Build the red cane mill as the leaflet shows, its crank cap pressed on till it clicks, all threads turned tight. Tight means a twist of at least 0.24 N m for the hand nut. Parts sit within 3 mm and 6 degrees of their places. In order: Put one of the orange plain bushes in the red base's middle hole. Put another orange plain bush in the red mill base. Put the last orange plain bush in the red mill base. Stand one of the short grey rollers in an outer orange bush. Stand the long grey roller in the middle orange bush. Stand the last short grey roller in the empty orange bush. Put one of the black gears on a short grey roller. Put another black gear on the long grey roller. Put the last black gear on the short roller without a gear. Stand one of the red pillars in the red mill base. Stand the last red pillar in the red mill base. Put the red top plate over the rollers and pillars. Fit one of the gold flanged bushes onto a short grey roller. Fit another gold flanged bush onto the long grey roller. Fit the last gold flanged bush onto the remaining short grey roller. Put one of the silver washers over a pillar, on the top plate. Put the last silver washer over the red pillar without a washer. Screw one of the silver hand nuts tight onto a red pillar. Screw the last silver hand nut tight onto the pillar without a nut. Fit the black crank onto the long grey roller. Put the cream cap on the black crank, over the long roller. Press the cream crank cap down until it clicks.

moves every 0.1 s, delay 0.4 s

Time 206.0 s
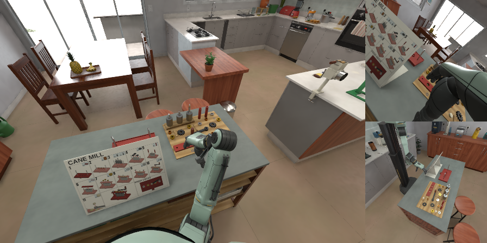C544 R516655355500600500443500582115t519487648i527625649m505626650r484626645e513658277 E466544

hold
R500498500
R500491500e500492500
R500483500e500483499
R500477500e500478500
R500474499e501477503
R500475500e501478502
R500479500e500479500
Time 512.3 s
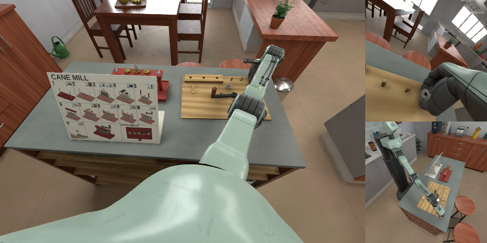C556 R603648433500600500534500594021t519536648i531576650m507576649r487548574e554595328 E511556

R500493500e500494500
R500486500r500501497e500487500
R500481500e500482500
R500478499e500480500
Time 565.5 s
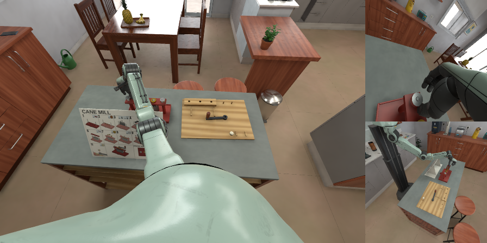C556 R415669418500600500429500570042t517522649i531582650m508583650r487549579e473620321 E511556

R497500496500500500500t508509499
R497500493500499500500t508510499
R496500492t508510499
R495500492t508510499
R493500492499499501500t508511498
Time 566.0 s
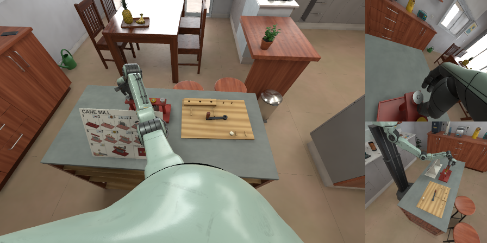C556 R415669417501600500429500570039t518525649i531582650m508583650r487549579e474621320 E511556

R491500492
R490500494t508512498
R490500495500500500500t507513498
R490500497500499500500t505515497
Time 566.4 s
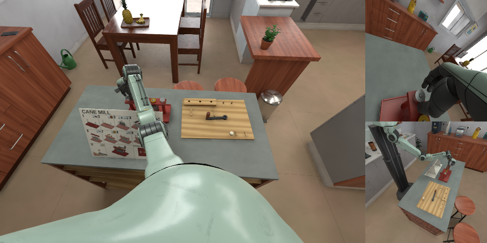C556 R415669415501600500428500569037t519526649i531582650m508583650r487549579e474623319 E511556

R491500499t501514497
R492499501t498512498
R494499502501499500500t496508499
R495499504t494505499
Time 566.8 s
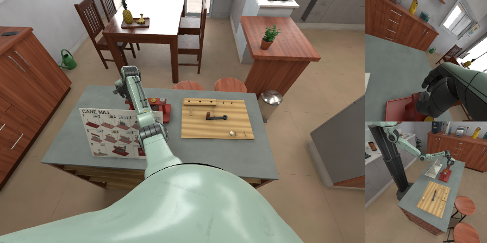C556 R413669412501600500427501568036t526527649i531582650m508583650r487549579e473624318 E511556

R496499504500499501500t493502499
R496499505t492500500
R496500506500499500500t492498500
R496500506t491498500
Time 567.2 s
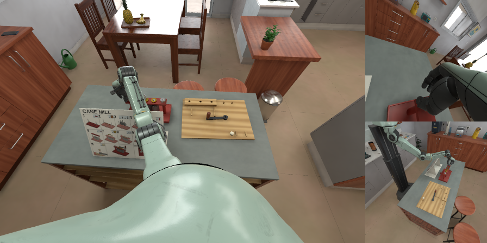C556 R410669412501600500426501567026t527537648i531582650m508583650r487549579e472623318 E511556

R498500507500498500500t491497500
R500500507t491496500
R502500508501499500500t492495500
R504500508501499500500t492494500
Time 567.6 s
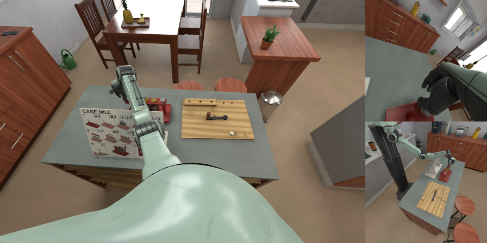C556 R407669413500600500425500566028t523536648i531582650m508583650r487549579e470620320 E511556

R506501508t492493501
R507501507500499500500t492491501
R508502506500498500500t492490501
R509503505t493488501
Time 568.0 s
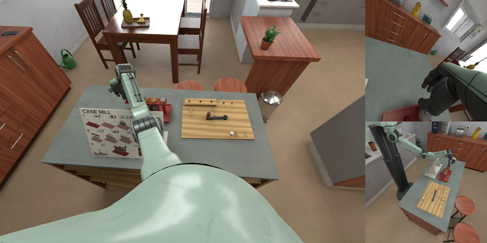C556 R406669415500600500424500565028t521535648i531582650m508583650r487549579e470617322 E511556

R510503504500499500500t495486502
R510503502t498485502
R509503500499499500500t501485502
R508503497499498500500t503486502
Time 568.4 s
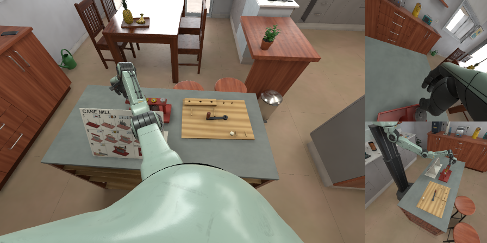C556 R407668418500600500423500564027t516537647i531582650m508583650r487549579e470613325 E511556

R508503496t506488502
R507502495t508491502
R505502495500499500500t509496501
R504501494t509499501
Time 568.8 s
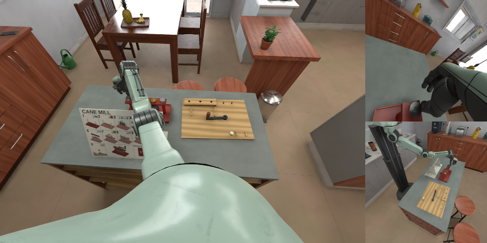C556 R410668420500600500422500563032t512531648i531582650m508583650r487549579e471612326 E511556

R503501493t509502500
R503501493500499500500t508503500
R502501492t508505499
R500501491t508506499
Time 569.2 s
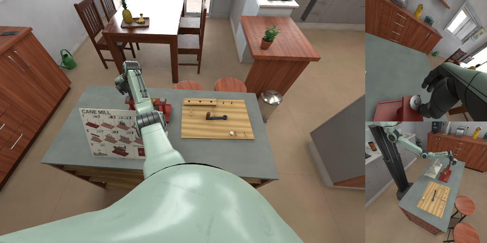C556 R413669419501600500421500561042t515521650i531582650m508583650r487549579e473615324 E511556

R499500492499500501500t507507499
R497500492499499501500t507508500
R495500492500499500500t506509499
R494500492500499500500t506510499
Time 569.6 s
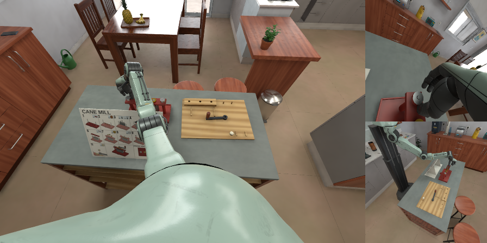C556 R415669417501600501420500560041t518522649i531582650m508583650r487549579e474618323 E511556

R493501493t505511499
R492500495t504512499
R492500497500499500500t502513498
R492500498t500513498
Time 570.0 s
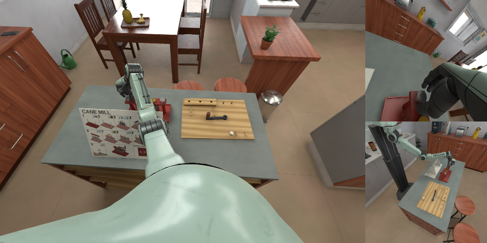C556 R415669414500600500419500559040t520523649i531582650m508583650r487549579e474621321 E511556

R492500500500499500500t498513498
R492500501t497512498
R493499502500499500500t495510498
Rt494507498
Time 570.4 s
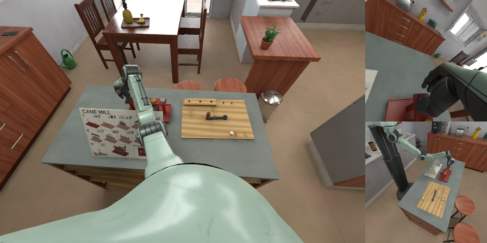C556 R412669411500600500419500558038t525526650i531582650m508583650r487549579e474622320 E511556

Rt493505498
R501500502t492502499
Rt492500499
Rt492498500
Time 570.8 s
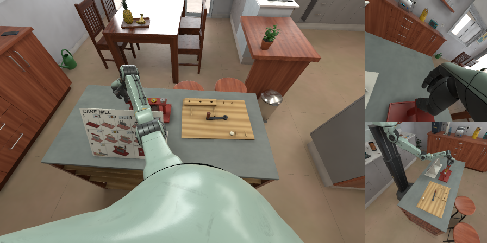C556 R409669411501600500418501557029t525535648i531582650m508583650r487549579e472621320 E511556

R500499504t491497500
R498499505501499500500t491496500
R498500506t491496500
R499500507500499500500t491497500
